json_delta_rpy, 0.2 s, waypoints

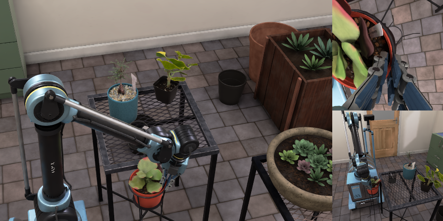R 671 63 781, -22 11 -97, 86 -44 -25, 8. Camera 323 -1049 2165, 22 72 -66, 96 -27 3

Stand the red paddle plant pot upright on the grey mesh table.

{"arm": {"position": {"x": -1.1, "y": 0.6, "z": 8.3}, "rotation": {"roll": -1.5, "pitch": -3.0, "yaw": 0.0}, "grip": 0.00}}
